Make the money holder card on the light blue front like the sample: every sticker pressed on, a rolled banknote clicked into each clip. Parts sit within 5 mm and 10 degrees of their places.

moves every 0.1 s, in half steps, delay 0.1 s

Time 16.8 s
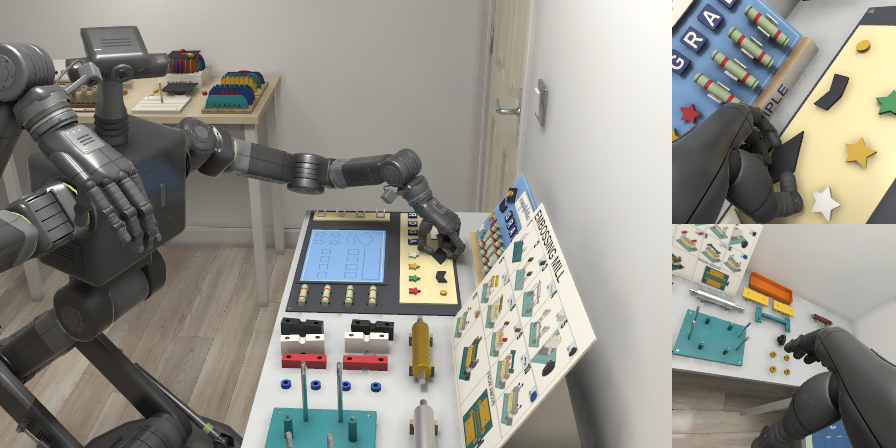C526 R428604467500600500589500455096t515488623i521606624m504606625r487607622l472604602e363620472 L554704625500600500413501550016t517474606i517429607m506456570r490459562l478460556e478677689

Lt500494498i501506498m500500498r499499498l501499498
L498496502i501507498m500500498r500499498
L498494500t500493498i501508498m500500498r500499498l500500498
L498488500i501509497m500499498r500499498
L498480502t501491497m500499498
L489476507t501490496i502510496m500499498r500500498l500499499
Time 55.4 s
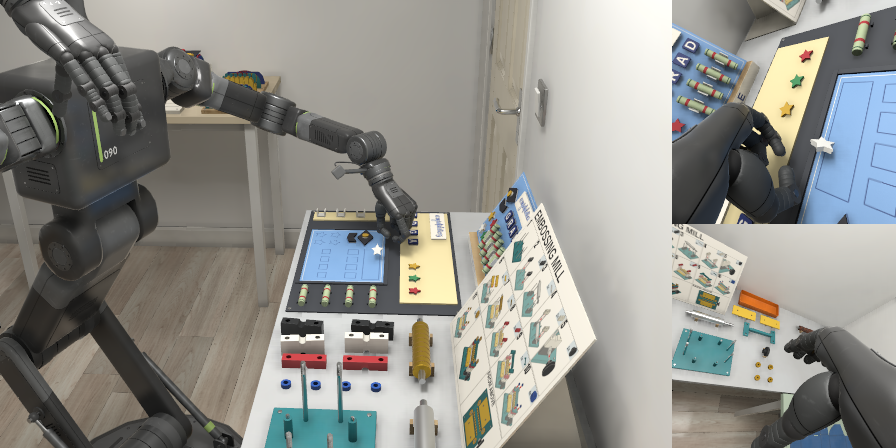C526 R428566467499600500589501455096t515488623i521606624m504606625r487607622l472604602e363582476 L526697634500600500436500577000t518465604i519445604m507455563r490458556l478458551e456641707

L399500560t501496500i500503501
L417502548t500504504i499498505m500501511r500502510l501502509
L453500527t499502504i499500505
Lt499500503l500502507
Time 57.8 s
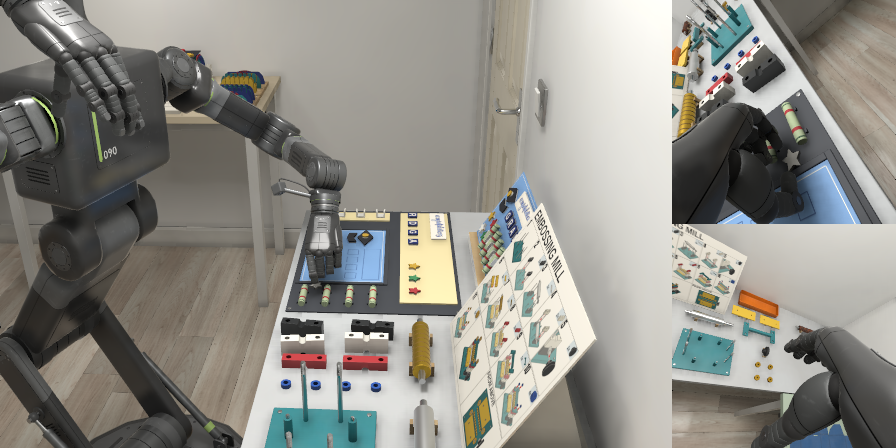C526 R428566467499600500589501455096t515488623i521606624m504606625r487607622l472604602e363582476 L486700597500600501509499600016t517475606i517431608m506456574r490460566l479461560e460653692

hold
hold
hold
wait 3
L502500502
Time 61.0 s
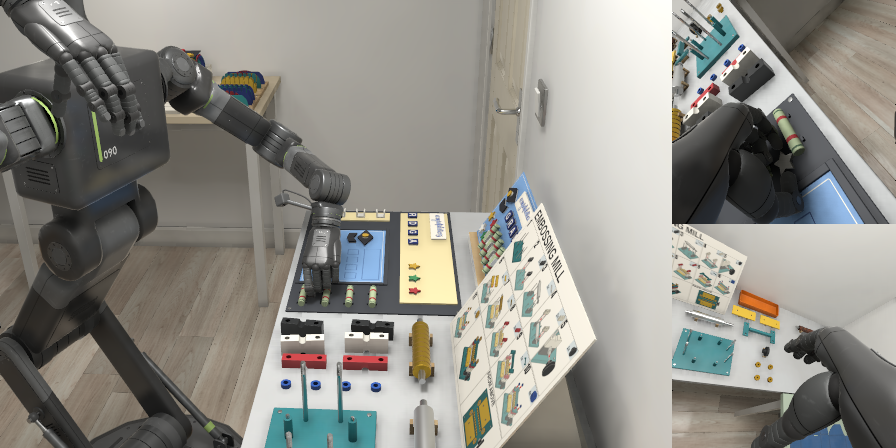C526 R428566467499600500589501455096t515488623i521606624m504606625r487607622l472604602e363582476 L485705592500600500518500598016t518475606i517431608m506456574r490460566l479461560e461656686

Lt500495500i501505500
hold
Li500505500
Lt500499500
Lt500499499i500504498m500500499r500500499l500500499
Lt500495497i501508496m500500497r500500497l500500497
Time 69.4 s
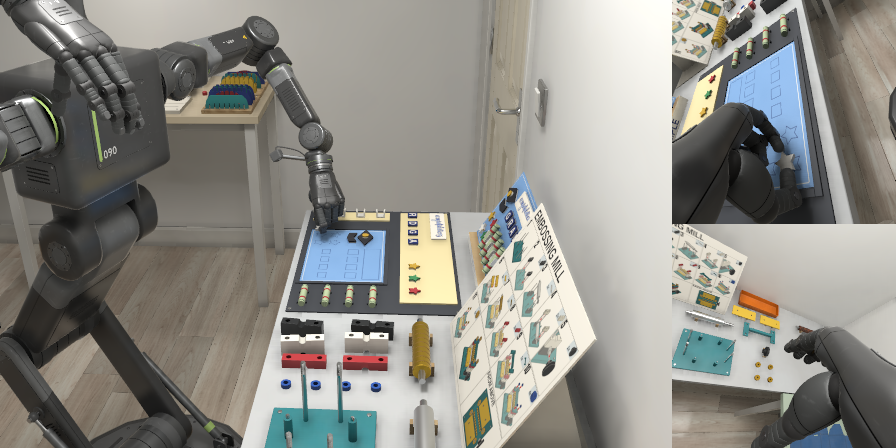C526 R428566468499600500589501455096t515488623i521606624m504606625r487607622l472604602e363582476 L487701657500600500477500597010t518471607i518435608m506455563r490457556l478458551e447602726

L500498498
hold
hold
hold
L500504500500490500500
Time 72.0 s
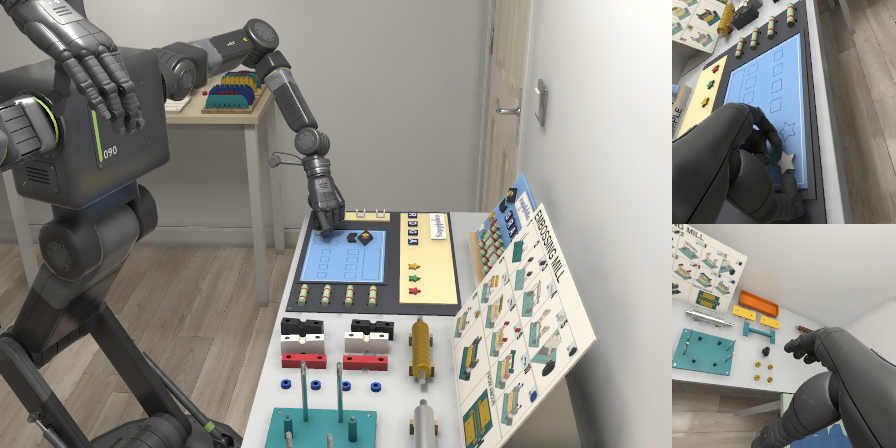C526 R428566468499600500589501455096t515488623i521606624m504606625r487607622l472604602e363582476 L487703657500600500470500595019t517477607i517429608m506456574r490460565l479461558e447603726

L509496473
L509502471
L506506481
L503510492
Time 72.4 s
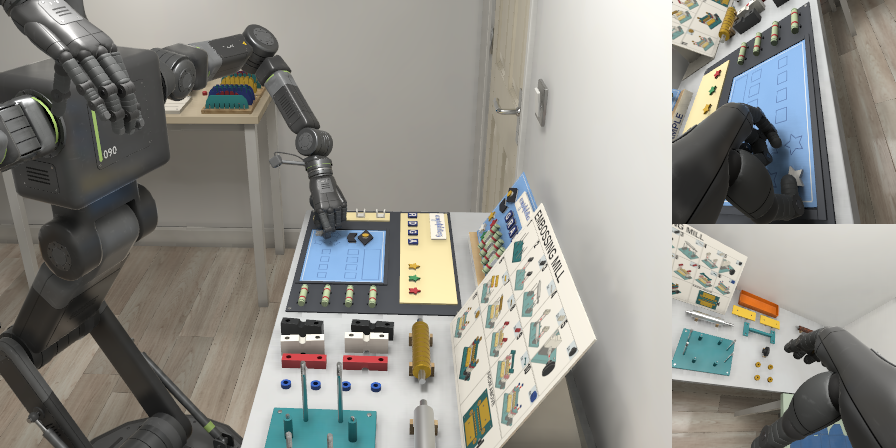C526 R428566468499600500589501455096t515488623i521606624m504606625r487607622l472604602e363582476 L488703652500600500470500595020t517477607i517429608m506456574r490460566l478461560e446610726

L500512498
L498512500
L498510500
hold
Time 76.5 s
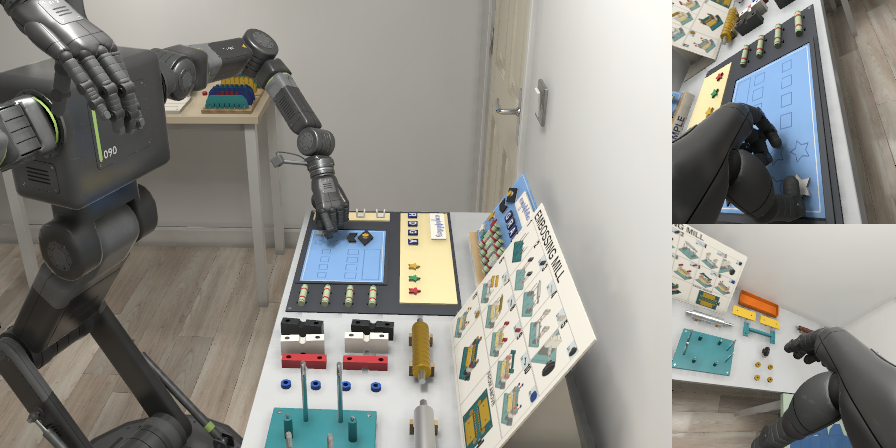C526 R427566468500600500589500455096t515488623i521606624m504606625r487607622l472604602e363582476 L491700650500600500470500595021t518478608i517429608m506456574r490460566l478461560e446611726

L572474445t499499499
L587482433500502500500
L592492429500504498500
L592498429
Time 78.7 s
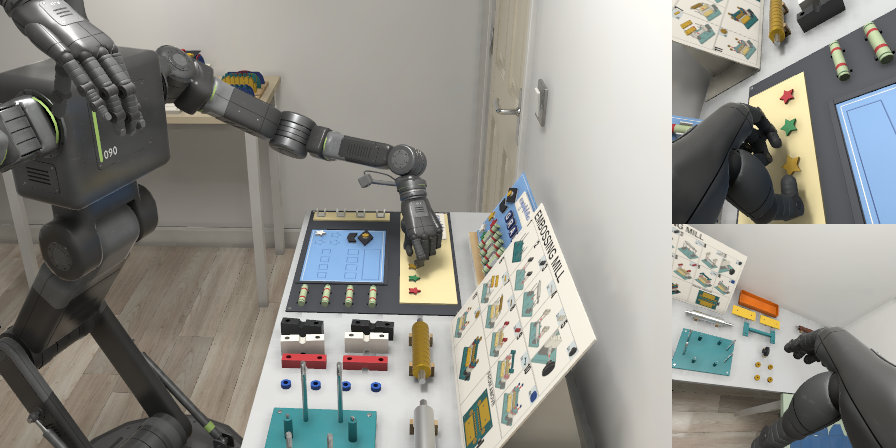C526 R428566467499600500589501455096t515488623i521606624m504606625r487607622l472604602e363582476 L539700613500600500477500597020t517477607i517429608m506456574r490460566l479461560e471648678

L500506502
L500516502
L498520502
L498516500
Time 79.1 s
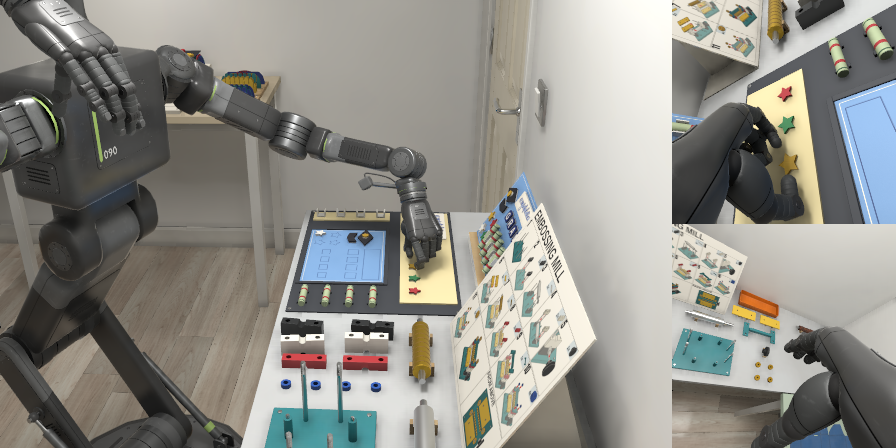C526 R428566467499600500589501455096t515488623i521606624m504606625r487607622l472604602e363582476 L539702613500600500477500597020t517477607i517429608m506456574r490460566l479461560e471648678

L498510502
L500506502
hold
hold
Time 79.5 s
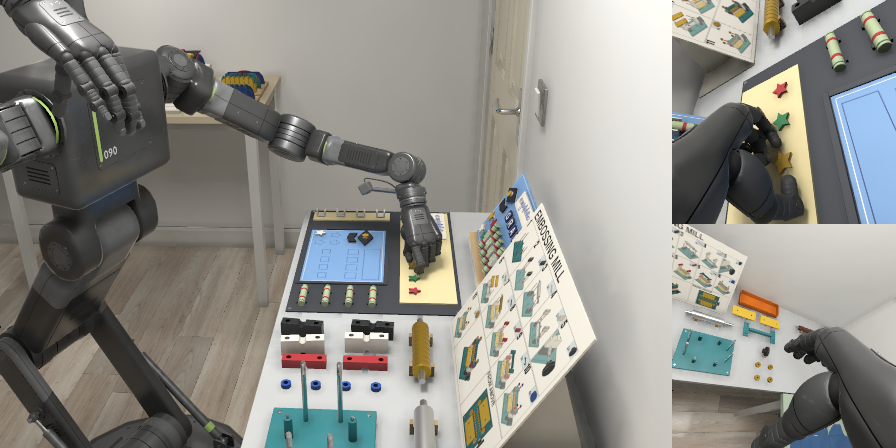C526 R428566467499600500589501455096t515488623i521606624m504606625r487607622l472604602e363582476 L539704613500600500477500597020t517477607i517429608m506456574r490460566l479461560e471649677

hold
Lt501495500i501505500
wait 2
Li500505500
Lt500499500i499500500
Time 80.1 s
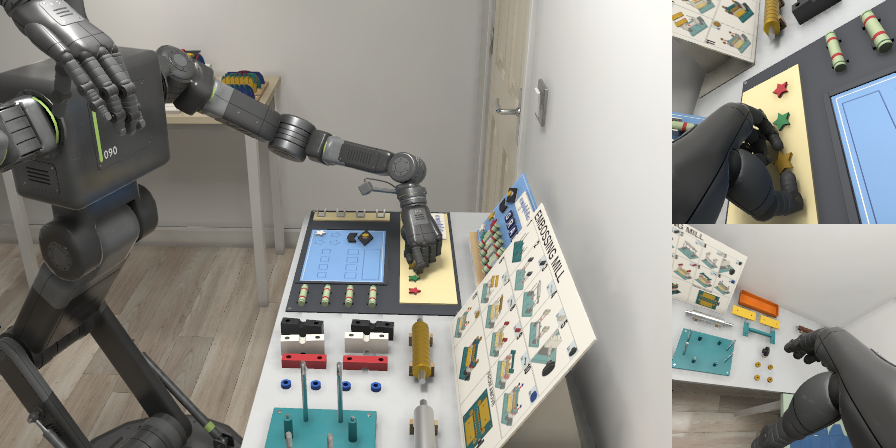C526 R428566467499600500589501455096t515488623i521606624m504606625r487607622l472604602e363582476 L539704613500600500477500597013t518473607i518434608m506456574r490460566l479461560e471649677

L498498502t500498500
Lt500497500i500499500
Lt500496500
hold
Lt500499499i500503499
Lt500496497i501507497m500500497r500500498l500500498
Lt501493496i502510496r500500497l501500497
Lt500494497i501507497m500500497
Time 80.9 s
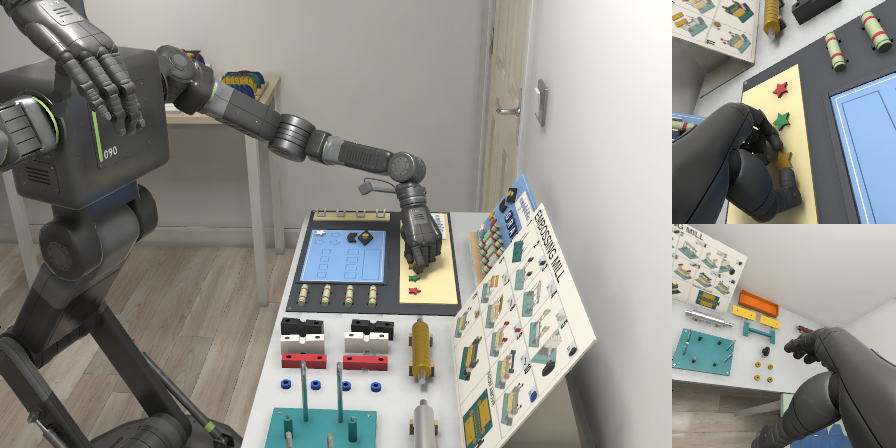C526 R428566467499600500589501455096t515488623i521606624m504606625r487607622l472604602e363582476 L539704613500600500477500597010t517470606i517434608m506456574r490460566l478461559e471649677

Lt501493497i501508497m500500497r500500497l501499497
Lt501492497i501509497m500500497r500500497
Lt501491496i502509496m500500497l500500498
Lt501490496i502510496m500500497r500500497l500500498
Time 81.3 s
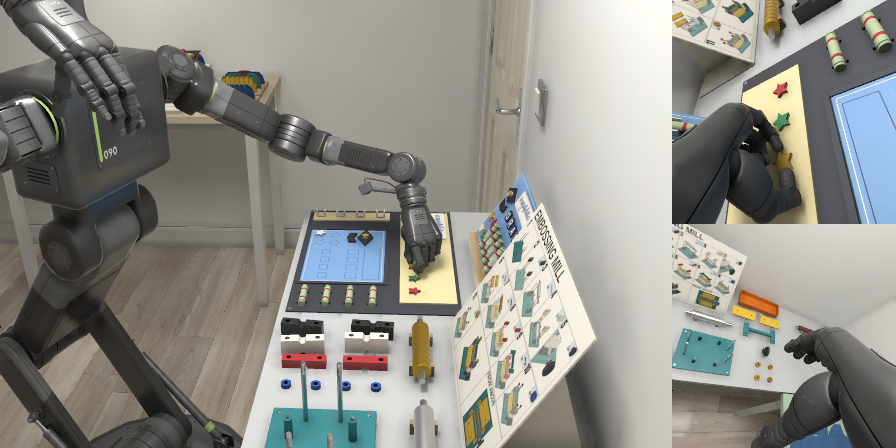C526 R428566467499600500589501455096t515488623i521606624m504606625r487607622l472604602e363582476 L539704613500600500477500597010t517470606i517434608m506456569r491460561l479460555e471649677

hold
L498496502t501489495i502511495m500500497r499500497l500499498
L498494502
L498488502m500500497r500499498l500499498
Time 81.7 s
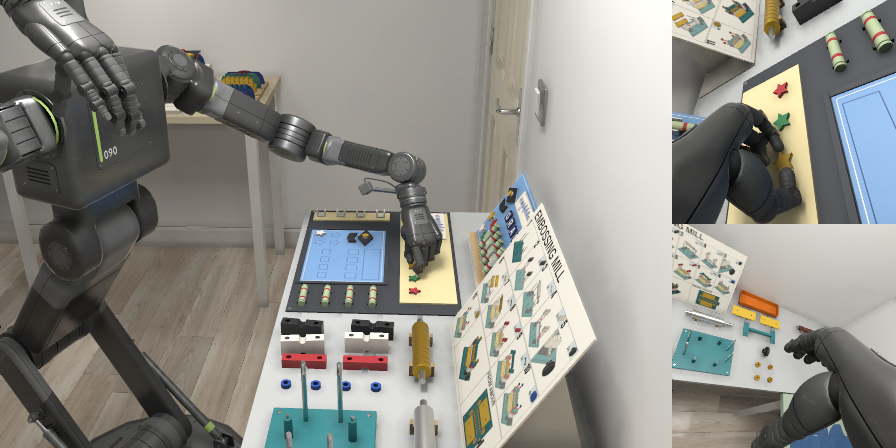C526 R428566467499600500589501455096t515488623i521606624m504606625r487607622l472604602e363582476 L539704613500600500476500597010t518470606i518434608m506456566r491460559l479460553e471649677

L498480504
L491476511e500488522
L478476522m500499499r499499499l500499499
L457474542500502500500
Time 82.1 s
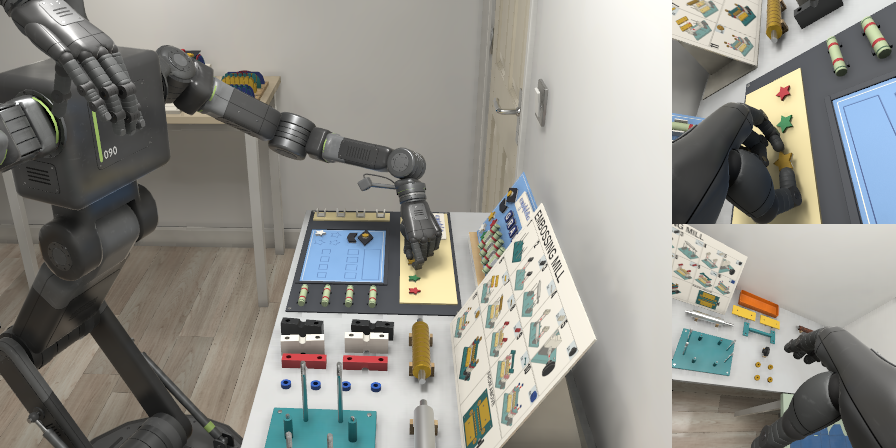C526 R428566467499600500589501455096t515488623i521606624m504606625r487607622l472604602e363582476 L538701614500600500476500597010t518470606i518434608m506456563r491459557l478459552e471648679

L439474562
L426480577r500498499
L419490582
L417496584
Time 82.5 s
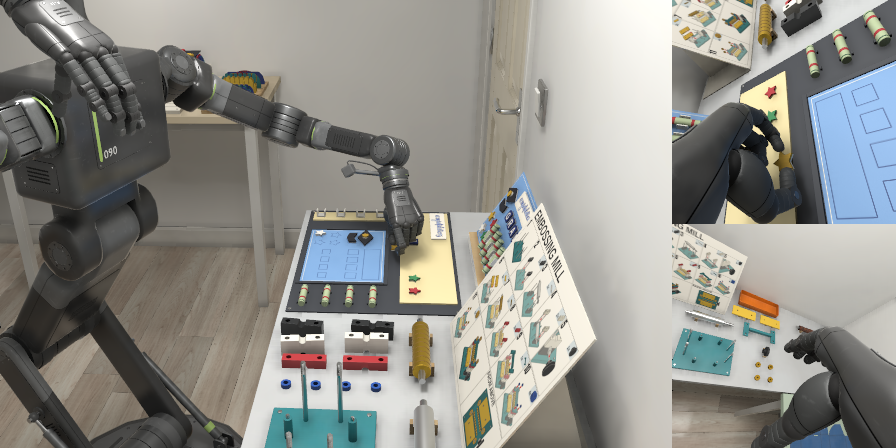C526 R428566467499600500589501455096t515488623i521606624m504606625r487607622l472604602e363582476 L528697624500600500477500597010t518470606i518434608m506455563r490458556l478458551e464646695

L419500582
L417504584
L417510584e447410585
L422514578
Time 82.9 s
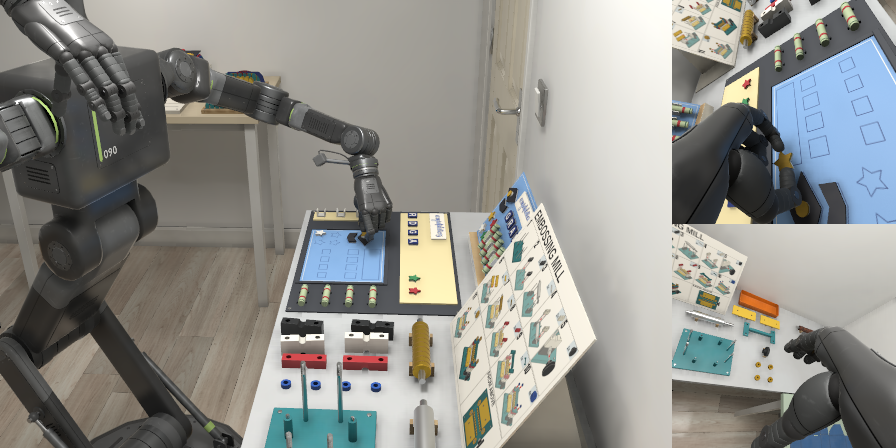C526 R428566468499600500589501455096t515488623i521606624m504606625r487607622l472604602e363582476 L512697640501600500477500597010t518470606i518434608m506455563r490457556l478458551e451636715

L430518571
L446518553
L464516535
L484508516
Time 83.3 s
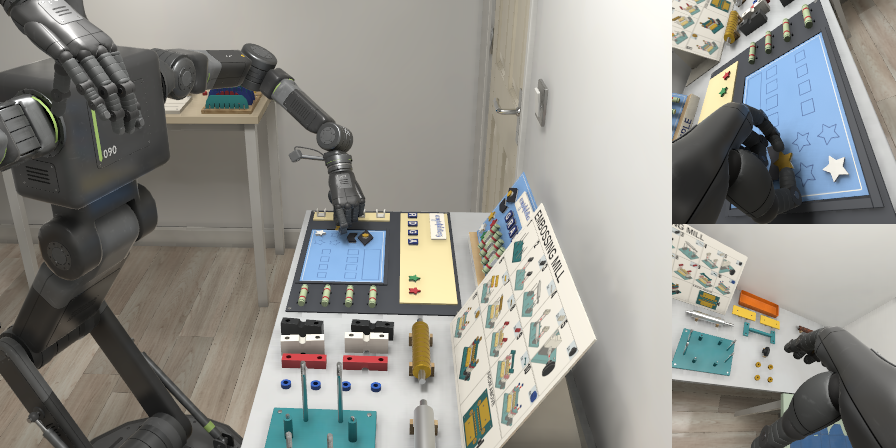C526 R427566468500600500589500455096t515488623i521606624m504606625r487607622l472604602e363582476 L498700654500600500477500597010t518470606i518434608m506455563r490457556l478458551e445616725

hold
hold
hold
L500506500500498500500
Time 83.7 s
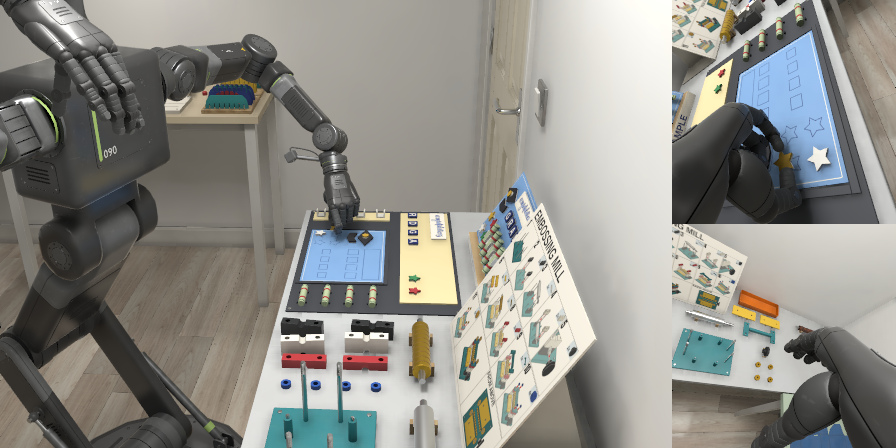C526 R428566468499600500589501455096t515488623i521606624m504606625r487607622l472604602e363582476 L496701656500600500477500597010t518470606i518434608m506455563r490457556l478458551e445613726

L500514500500496500500
L498516500
L500512500
L500508500
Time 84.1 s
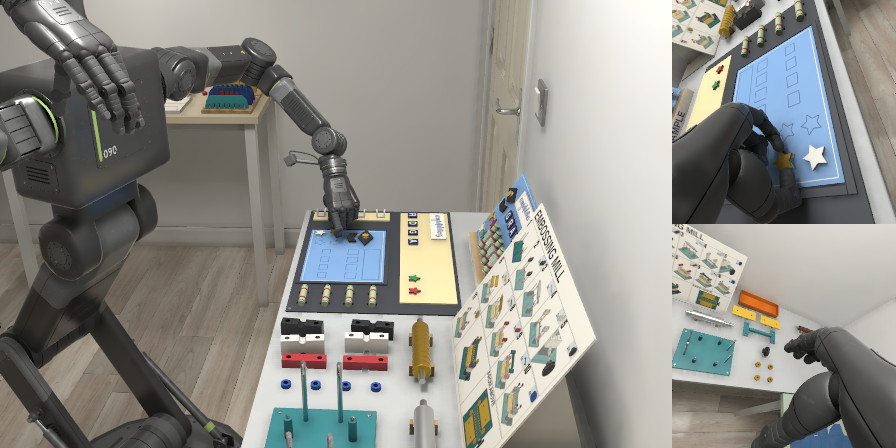C526 R428566468499600500589501455096t515488623i521606624m504606625r487607622l472604602e363582476 L496704656500600500475500597010t518470606i518434608m506455563r490457556l478458551e445616726

L500506500
L500504500
Lt502492497i501508497
Lt500497499i500503499
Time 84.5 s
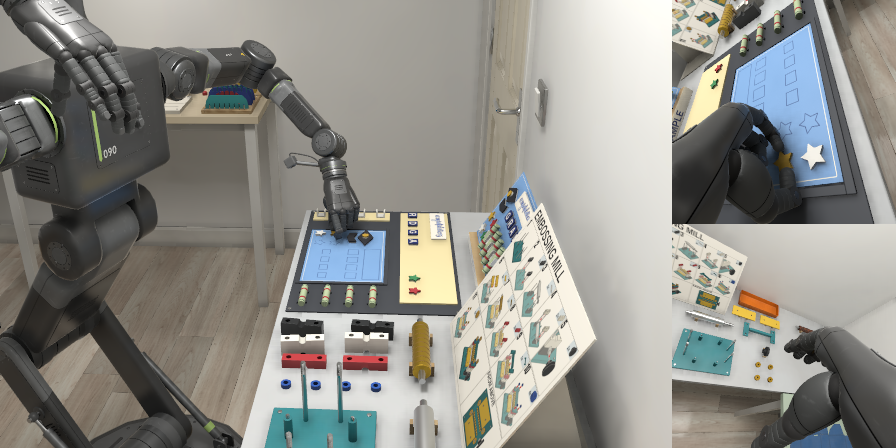C526 R427566468500600500589500455096t515488623i521606624m504606625r487607622l472604602e363581476 L496705656500600500475500597010t518470606i518434608m506455563r490457556l478458551e445617726

Lt500501500i500499500
hold
Lt500502501i500497500
Lt500503501
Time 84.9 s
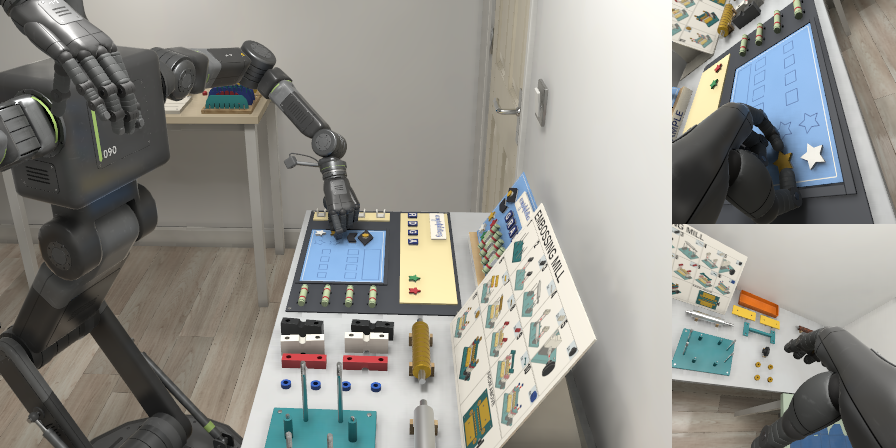C526 R428566468499600500589501455096t515488623i521606624m504606625r487607622l472604602e363582476 L496705656500600500475500597012t518471606i518433608m506455563r490457556l478458551e445617726

Li500498500
L500500500i500498500
L500498500t500501499
L500490500
L500482498
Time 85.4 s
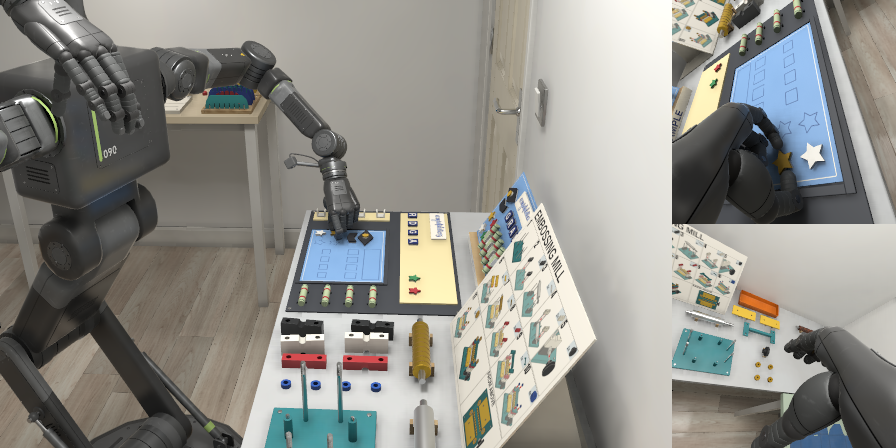C526 R428566468499600500589501455096t515488623i521606624m504606625r487607622l472604602e363582476 L496705656500600500475500597015t518473607i518431607m506455563r490457556l478458551e445617726

L503482490i499501500m500501505r500501502l500500502
L504488480m500502507r500502506l501502505
L505496474m500502508r500501505l501503505
L507500473t500501500m500500506r500503505l501502505
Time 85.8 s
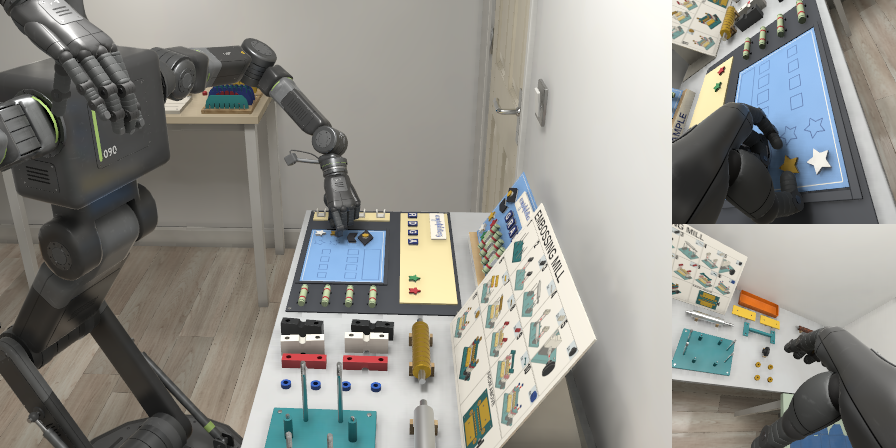C526 R428566468499600500589501455096t515488623i521606624m504606625r487607622l472604602e363582476 L496703655500600500476500597015t518474606i517431608m506456567r490458558l478458553e445616726

L506506481m500499505r500502504l500500503
L503510492l500500503
L498512498r500500502
L500510500
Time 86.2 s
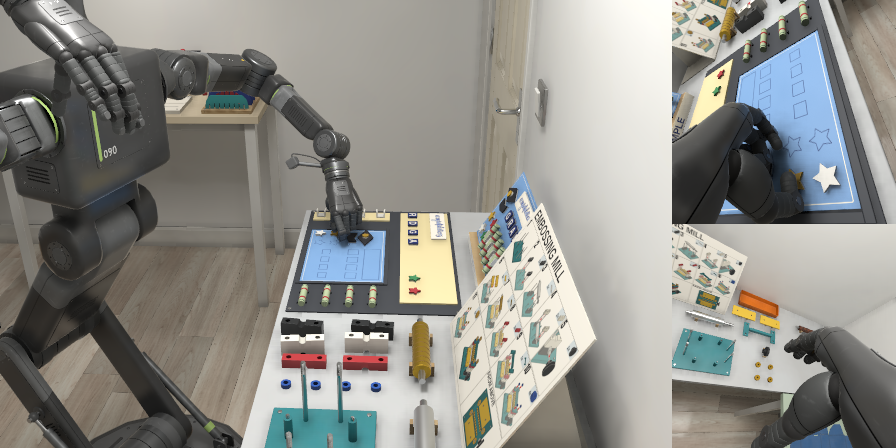C526 R428566468499600500589501455096t515488623i521606624m504606625r487607622l472604602e363582476 L497704651500600500476500597016t518475606i517431607m506456574r490461564l478460558e445622724

L500508500r500499501
L500508500t500500501r500499501
Lt499500502
hold
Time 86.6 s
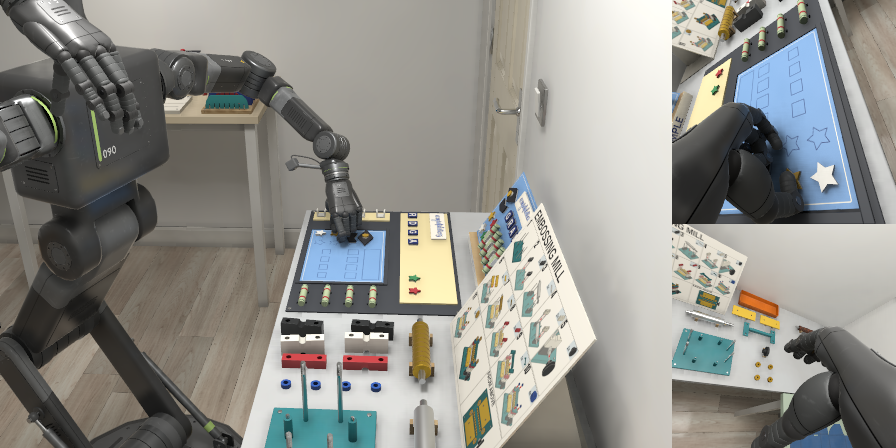C526 R427566468500600500589500455096t515488623i521606624m504606625r487607622l472604602e363582476 L497704651500600500475500597015t517474605i517431607m506456574r490460566l479461559e445623724

hold
L500500500t500501502
L500494500t500501503
L500488500
L502484500500498500500t500504502i500498500
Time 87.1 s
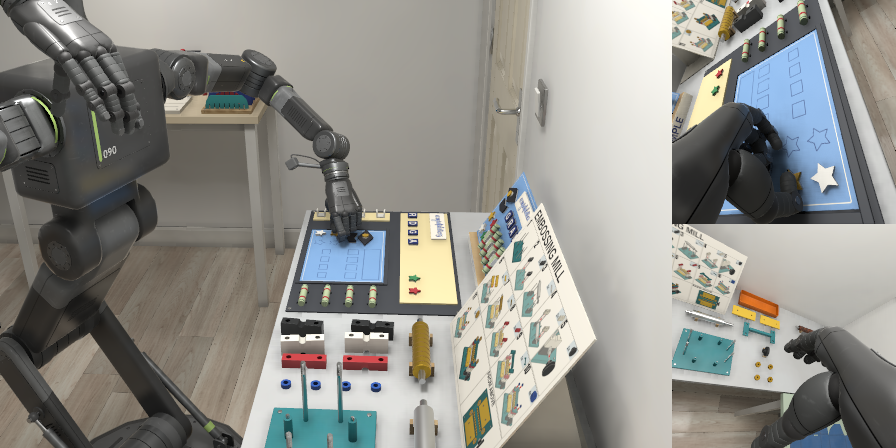C526 R427566468499600500589501455096t515488623i521606624m504606625r487607622l472604602e362582476 L497704651500600500476500597016t517475607i517431607m506456574r490460566l479461559e445622724

L504478496500494500500t500503499
L507476489500488500500
L516474478500478500500t500500498
L523474468500468500500
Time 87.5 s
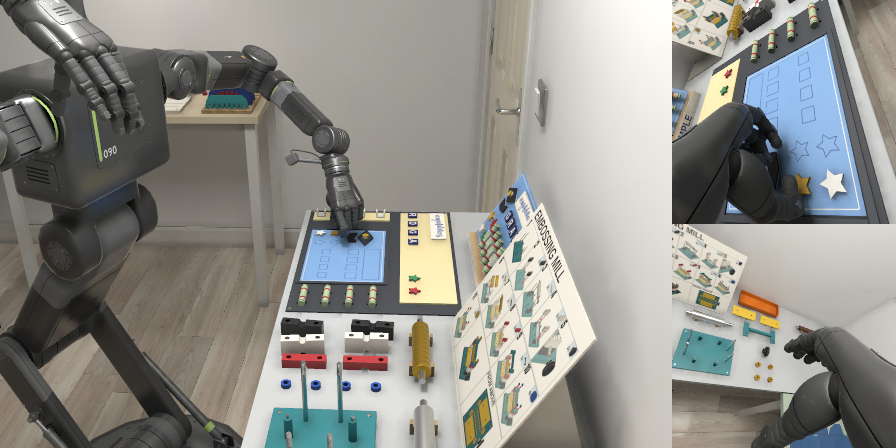C526 R427566468499600500589501455096t515488623i521606624m504606625r487607622l472604602e363581476 L499699649500600500468500595020t517478607i517429608m506456574r490460566l479461559e446619725

L535482455500460500500
L542490446500458500500
L549498437500456500500
L555498431500456500500
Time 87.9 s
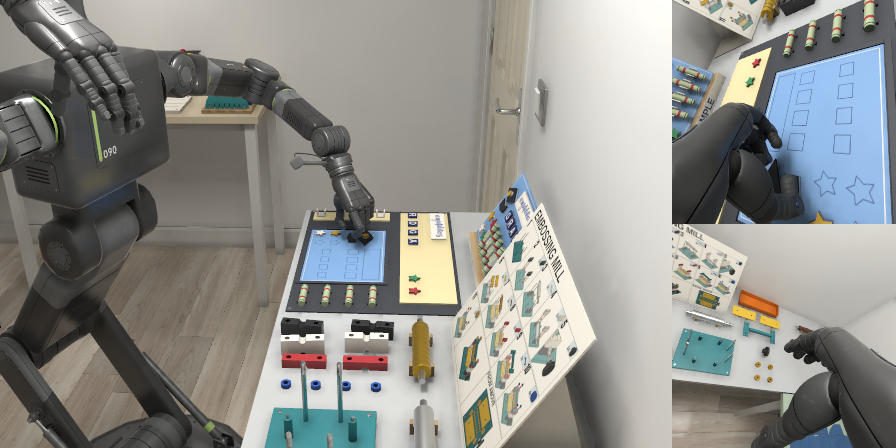C526 R428566468499600500589500455096t515488623i521606624m504606625r487607622l472604602e363581476 L505697641500600500446499584019t517477606i517429608m506456574r490460566l479461559e447627722

L560498424500456500500
L564496420500456498500
L563498420500456498500
L562498422500458498500
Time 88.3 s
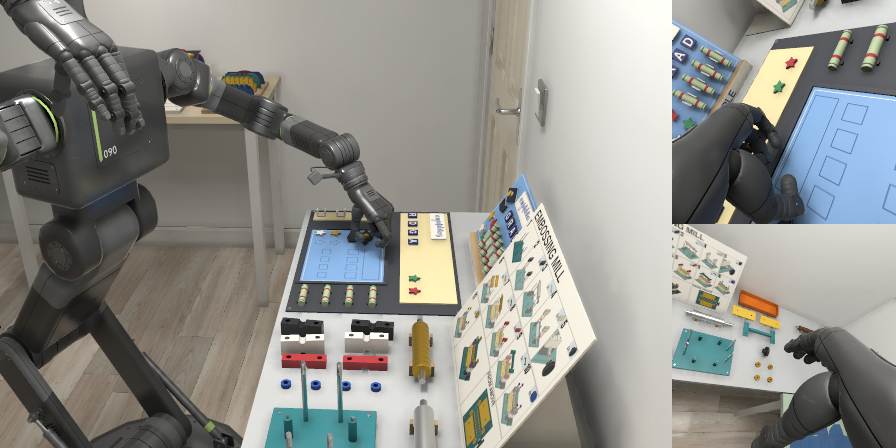C526 R428566468499600500589501455096t515488623i521606624m504606625r487607622l472604602e363581476 L517697626499600500424499565019t517477606i517429608m506456574r490460566l479461559e452646708

L560500424500458500500
L558500426500456500500
L551502433500456498500
L546506442500458498500
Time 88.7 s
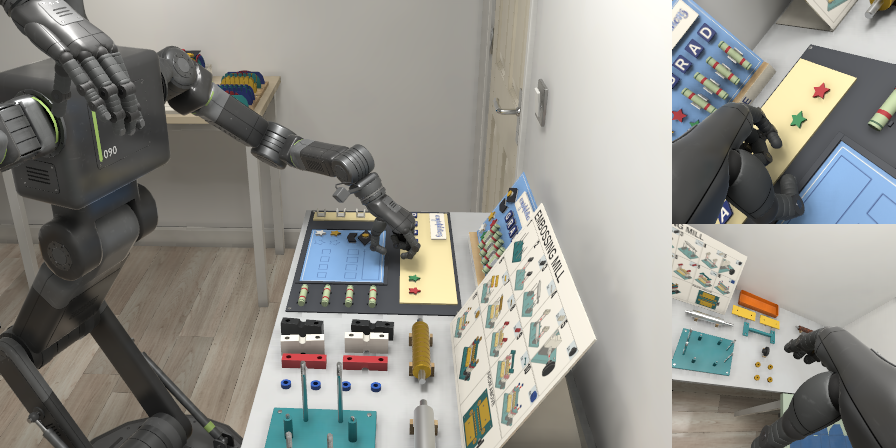C526 R428566467499600500589501455096t515488623i521606624m504606625r487607622l472604602e363581476 L529697611499600500408499540019t517477606i517429608m506456574r490460566l479461559e459657686

L539510454500458498500
L530512461500462500500
L521510472500470500500
L514508483500482498500
